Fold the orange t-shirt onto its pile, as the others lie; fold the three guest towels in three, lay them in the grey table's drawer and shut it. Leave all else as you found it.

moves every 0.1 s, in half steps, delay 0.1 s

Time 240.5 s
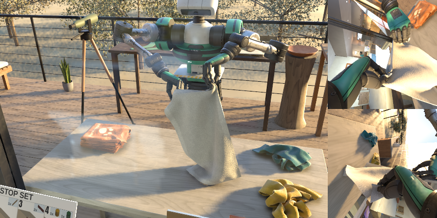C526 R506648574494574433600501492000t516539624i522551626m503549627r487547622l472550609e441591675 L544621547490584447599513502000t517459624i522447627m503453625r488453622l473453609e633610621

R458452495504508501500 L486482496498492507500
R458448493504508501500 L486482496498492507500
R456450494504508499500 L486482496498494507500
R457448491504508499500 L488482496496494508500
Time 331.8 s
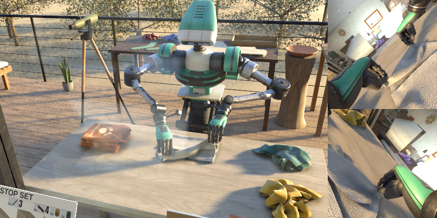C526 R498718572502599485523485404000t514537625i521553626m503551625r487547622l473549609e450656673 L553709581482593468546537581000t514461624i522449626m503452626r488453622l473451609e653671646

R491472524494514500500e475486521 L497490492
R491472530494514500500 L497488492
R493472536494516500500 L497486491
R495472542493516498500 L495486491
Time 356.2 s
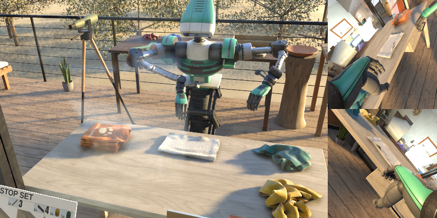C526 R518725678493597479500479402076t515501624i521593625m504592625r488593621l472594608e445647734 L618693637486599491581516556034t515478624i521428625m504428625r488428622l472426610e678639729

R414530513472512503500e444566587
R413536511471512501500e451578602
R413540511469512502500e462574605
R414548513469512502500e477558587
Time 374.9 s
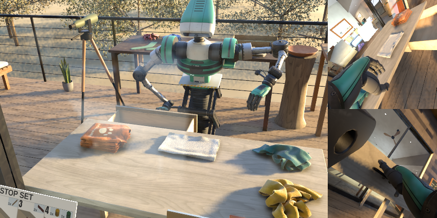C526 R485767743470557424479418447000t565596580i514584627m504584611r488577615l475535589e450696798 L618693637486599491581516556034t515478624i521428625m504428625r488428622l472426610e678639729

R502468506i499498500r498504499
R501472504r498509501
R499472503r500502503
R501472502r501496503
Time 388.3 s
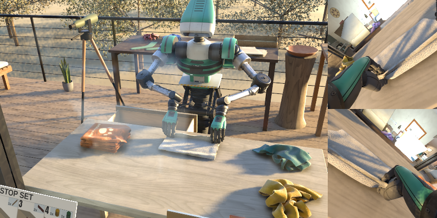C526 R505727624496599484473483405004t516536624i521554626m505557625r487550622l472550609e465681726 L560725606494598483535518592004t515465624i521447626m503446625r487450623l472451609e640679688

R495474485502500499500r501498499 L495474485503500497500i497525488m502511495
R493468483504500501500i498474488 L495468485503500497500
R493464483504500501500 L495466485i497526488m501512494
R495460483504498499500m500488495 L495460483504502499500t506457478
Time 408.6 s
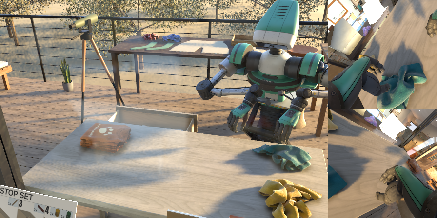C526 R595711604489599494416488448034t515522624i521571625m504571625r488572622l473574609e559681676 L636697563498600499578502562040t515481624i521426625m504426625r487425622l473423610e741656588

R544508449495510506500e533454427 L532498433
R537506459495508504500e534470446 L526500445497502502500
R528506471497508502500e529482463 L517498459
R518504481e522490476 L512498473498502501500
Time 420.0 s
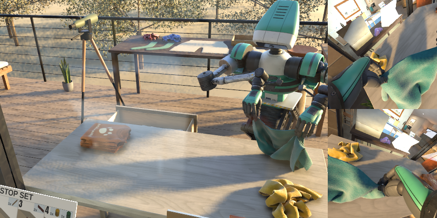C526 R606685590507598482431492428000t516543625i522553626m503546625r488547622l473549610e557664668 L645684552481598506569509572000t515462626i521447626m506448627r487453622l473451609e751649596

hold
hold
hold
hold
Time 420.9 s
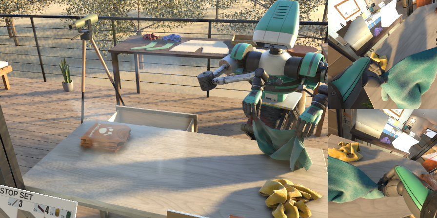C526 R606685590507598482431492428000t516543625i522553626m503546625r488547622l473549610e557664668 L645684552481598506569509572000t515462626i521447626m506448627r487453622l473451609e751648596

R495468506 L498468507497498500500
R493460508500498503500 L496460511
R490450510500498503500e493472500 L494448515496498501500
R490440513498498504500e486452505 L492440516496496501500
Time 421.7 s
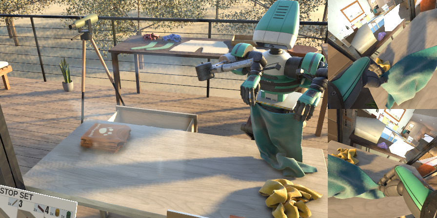C526 R602662595502598481434487426000t516543625i522553626m503546625r488547622l473549610e552643672 L642662558480598500566513574000t515462626i521448626m506448627r487453622l473451609e746649591

R481420527499498506500e488424534 L483422531494496499500e457496467
R478422527499498506500e491434537 L481424532496496501500e452492466
R478422527496496505500e491440542 L483424533494496502500e449486469
R477426530498496504500e492452539 L481426535e443484468
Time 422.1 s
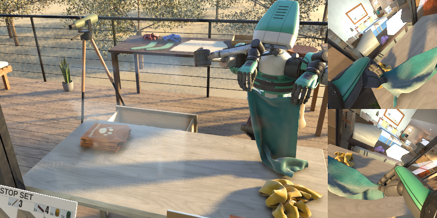C526 R598647599499598480435484425000t516543625i522553626m503546625r488547622l473549610e550631678 L639647564480598496564516575000t515462626i521448626m506448627r487453622l473451609e738648586

R475428534498498504500e495452544 L479426536496498501500e437478470
R474428535498498504500e495456546 L476428538496496501500e435468474
R473428538498498504500e494468542 L476430541494496502500
R473430541498498504500e495476539 L476432544494498502500
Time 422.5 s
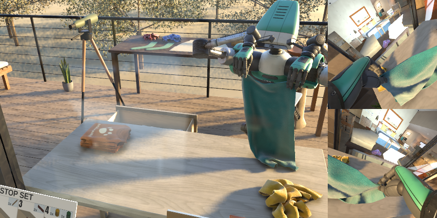C526 R592632606496597478438480424000t516543624i522553626m503546625r488547622l473549610e549621687 L635632571479597493562519576000t515462626i521448626m506448627r487453622l473451609e725643580

R471432542498498504500e496470548 L474434545496498501500e444446492
R471436542498498504500e499470551 L473438543496498501500e460434500
R473442541498498504500e497480542 L474442542496498501500e474430512
R476450538498500504500e497490532 L477450540496498501500e482434516
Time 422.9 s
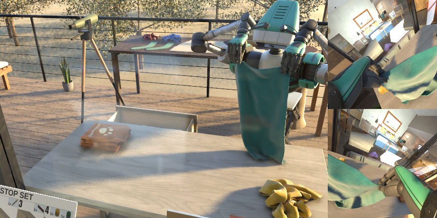C526 R586616616493597476440477424000t516543624i522553626m503546625r488547622l473549610e548614699 L628616582478597488560523576000t515462626i521448626m506448627r487453622l473451609e713628579

R478456534497500502500 L481456535e485444517
R479464529498498501500 L482464529498498501500e485452517
R483468523500498503500e501488527 L484468525497498502500e485462514
R486474521e504484532 L487474522e487468512
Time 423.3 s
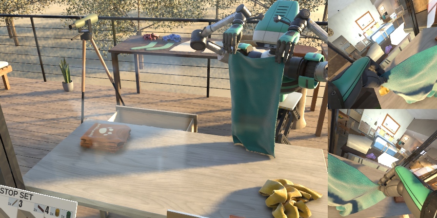C526 R581607622492596475441475423000t516543624i522553626m503546625r488547622l473549610e548613704 L624607589478597486559525577000t515462626i521448626m506448627r487453622l473451609e709617582

R491480517498500501500e504488525 L491480517e494474512
R492484513498500501500 L492486513e498478511
L496492508
hold
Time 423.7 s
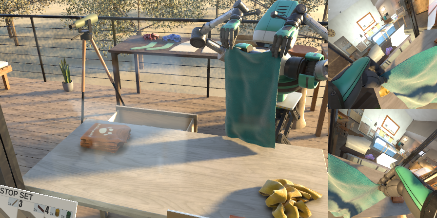C526 R579603626491596474441474423000t516543624i522553626m503546625r488547622l473549610e548611708 L622604592477596485559526577000t515462626i521448626m506448627r487453622l473451609e708613584

hold
L502498499
hold
hold
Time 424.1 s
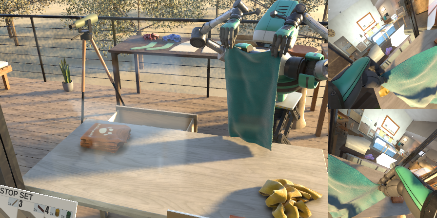C526 R579603625491596474441474423000t516543624i522553626m503546625r488547622l473549610e548611708 L622603592477596485559526577000t515462626i521448626m506448627r487453622l473451609e708613584

hold
L500500500
hold
hold
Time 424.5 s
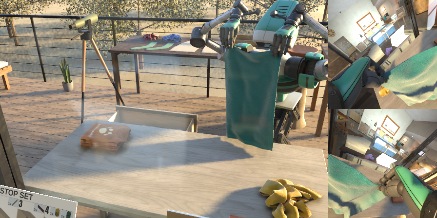C526 R579603626491596474441474423000t516543624i522553626m503546625r488547622l473549610e548611708 L622603592477596485559526577000t515462626i521448626m506448627r487453622l473451609e708613584

hold
hold
hold
hold
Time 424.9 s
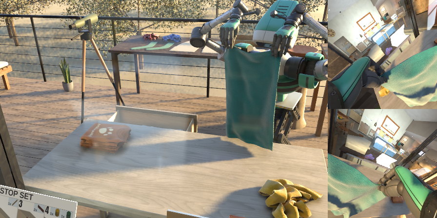C526 R579603626491596474441474423000t516543624i522553626m503546625r488547622l473549610e548611708 L622603592477596485559526577000t515462626i521448626m506448627r487453622l473451609e708613584

hold
hold
hold
hold
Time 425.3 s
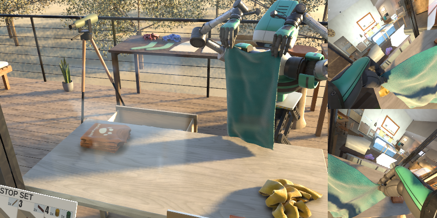C526 R579603626491596474441474423000t516543624i522553626m503546625r488547622l473549610e548611708 L622603592477596485559526577000t515462626i521448626m506448627r487453622l473451609e708613584

hold
hold
hold
hold
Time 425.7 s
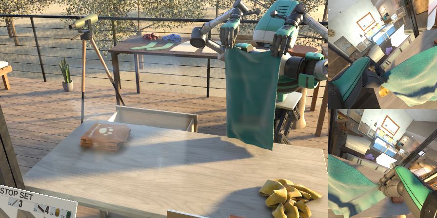C526 R579603626491596474441474423000t516543624i522553626m503546625r488547622l473549610e548611708 L622603592477596485559526577000t515462626i521448626m506448627r487453622l473451609e708613584

hold
hold
hold
hold
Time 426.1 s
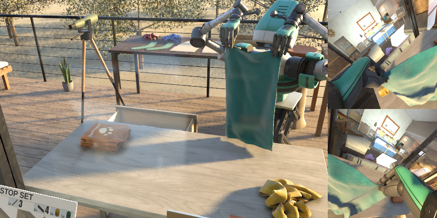C526 R579603626491596474441474423000t516543624i522553626m503546625r488547622l473549610e548611708 L622603592477596485559526577000t515462626i521448626m506448627r487453622l473451609e708613584

hold
hold
hold
hold
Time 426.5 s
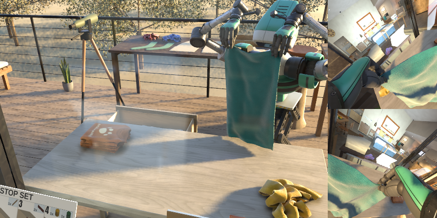C526 R579603626491596474441474423000t516543624i522553626m503546625r488547622l473549610e548611708 L622603592477596485559526577000t515462626i521448626m506448627r487453622l473451609e708613584

hold
hold
B499497501
B498493502
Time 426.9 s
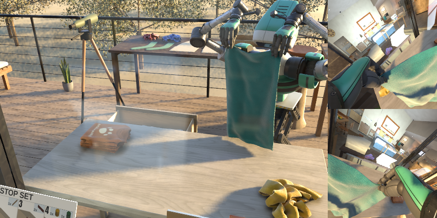C526 R579603626491596474441474423000t516543624i522553626m503546625r488547622l473549610e548611708 L622603592477596485559526577000t515462626i521448626m506448627r487453622l473451609e708613585

B497489503
B497485503
B496481504
B495477506
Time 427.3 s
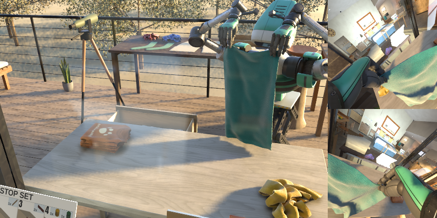C526 R576603629491596474442474423000t516543624i522553626m503546625r488547622l473549610e544611712 L620603596477596485558526577000t515462626i521448626m506448627r487453622l473451609e705613590

B494474507
B493471507
B492467508
B491464509
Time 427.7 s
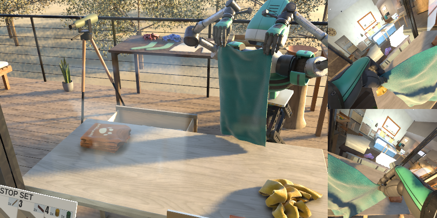C526 R570603636491596474444474422000t516543624i522553626m503546625r488547622l473549610e535611719 L614603604478596485557526578000t515462626i521448626m506448627r487453622l473451609e699613601

B491461510
B491458510
B490455511
B489453512
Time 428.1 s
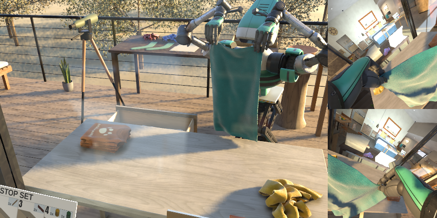C526 R561603646492596474446474420000t516543624i522553626m503546625r488547622l473549610e526611726 L607603615478596484554526580000t515462626i521448626m506448627r487453622l473451609e693613612

B489451512
B488449513
B488447513
B487445513
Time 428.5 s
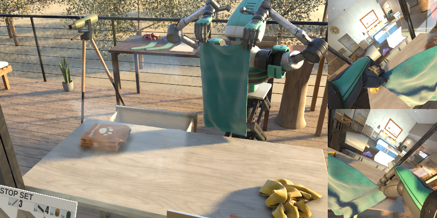C526 R548603660493596474449474418000t516543624i522553626m503546625r488547622l473549610e507611741 L594603631479596483551526582000t515462626i521448626m506448627r487453622l473451609e679613634

B487444514
B487443514
B487442514
B487442514
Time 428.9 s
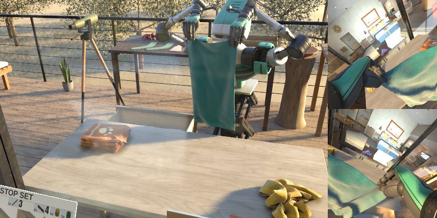C526 R535603673494596473452474416000t516543624i522553626m503547625r488547622l473549610e494611750 L582603645479596482548526584000t515462626i521448626m506448627r487453622l473451609e669613649

B487442515
B487442515
B487442514
B487442514
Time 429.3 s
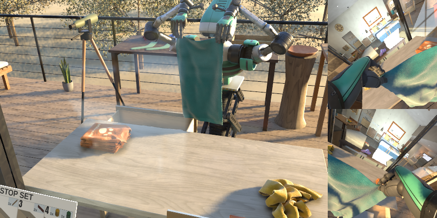C526 R517603688496596473456474414000t516543624i522553626m503547625r488547622l473549610e470611765 L566603663480596481544526586000t515462626i521448626m506448627r487453622l473451609e650613673

B487443514
B487445514
B488446513
L502500499500498500500 B488448513
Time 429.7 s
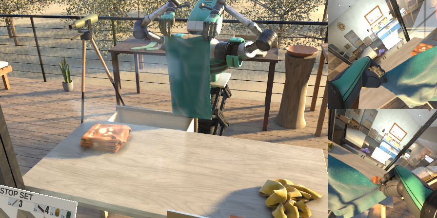C526 R503603700497596473459474413000t515543624i522553626m503547625r488547622l473549610e456611774 L553603677481596481541526588000t515462626i521448626m506448627r487453622l473451609e639613687

B489450513
B489452512
B490454511
B490456510
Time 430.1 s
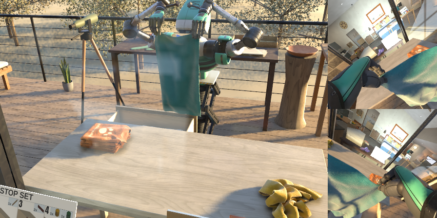C526 R488603711498596473463474411000t515543624i522553626m503547625r488547622l473549610e438611783 L539603689482596480537526589000t515462626i521448626m506448627r487453622l473451609e624613703

B490459510
B491462510
B492466509
B493469508
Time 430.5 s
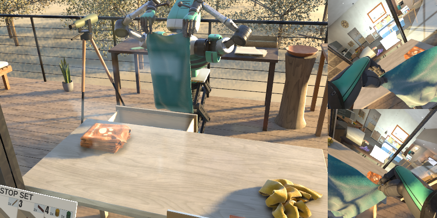C526 R475603720499596473466474410000t515543624i522553626m503547625r488547622l473549610e421611791 L526603701483596479534526591000t515462626i521448626m506448627r487453622l473451609e610613719

B493472507
B494475506
B495479505
B496483504
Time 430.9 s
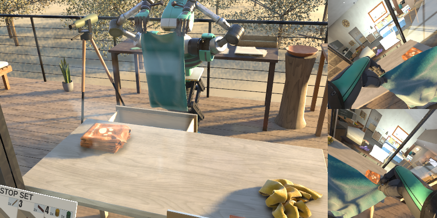C526 R467603726499596473467474409000t515543624i522553626m503547625r488547622l473549610e412611795 L518603707483596479532526591000t515462626i521448626m506448627r487453622l473451609e602613726

B497487503
B498491502
B499495501
hold
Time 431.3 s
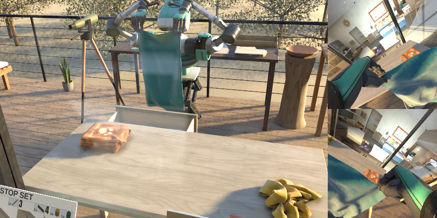C526 R463603728499596473468474409000t515543624i522553626m503547625r488547622l473549610e408611797 L515603710483596479531526591000t515462626i521448626m506448627r487453622l473451609e599613729

hold
hold
hold
hold
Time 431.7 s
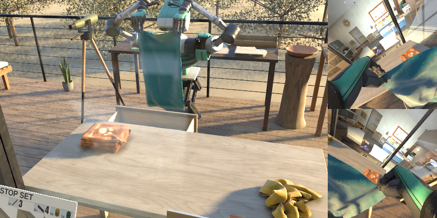C526 R463603728499596473468474409000t515543624i522553626m503547625r488547622l473549610e408611797 L515603710483596479531526592000t515462626i521448626m506448627r487453622l473451609e599613729

hold
hold
hold
hold
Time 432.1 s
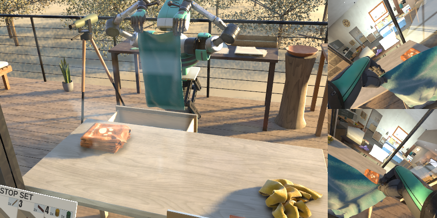C526 R463603728499596473468474409000t515543624i522553626m503547625r488547622l473549610e408611797 L515603710483596479531526591000t515462626i521448626m506448627r487453622l473451609e599613729

hold
hold
hold
hold
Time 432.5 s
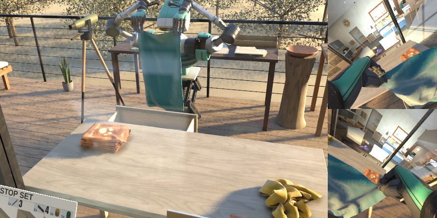C526 R463603728499596473468474409000t515543624i522553626m503547625r488547622l473549610e408611797 L515603710483596479531526591000t515462626i521448626m506448627r487453622l473451609e599613729

hold
hold
hold
hold
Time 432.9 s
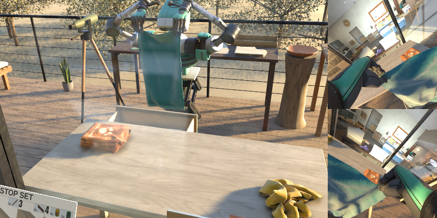C526 R463603728499596473468474409000t515543624i522553626m503547625r488547622l473549610e408611797 L515603710483596479531526591000t515462626i521448626m506448627r487453622l473451609e599613729

hold
hold
hold
hold
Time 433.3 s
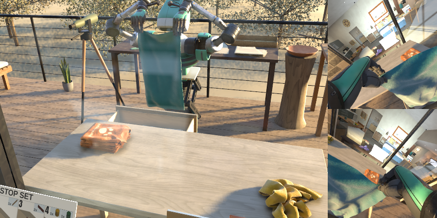C526 R463603728499596473468474409000t515543624i522553626m503547625r488547622l473549610e408611797 L515603710483596479531526591000t515462626i521448626m506448627r487453622l473451609e599613729

hold
hold
hold
hold
hold
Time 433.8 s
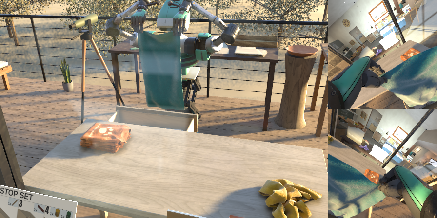C526 R463603728499596473468474409000t515543624i522553626m503547625r488547622l473549610e408611797 L515603710483596479531526591000t515462626i521448626m506448627r487453622l473451609e599613729

hold
hold
hold
R500504500 L500504500
R502508499 L502508499
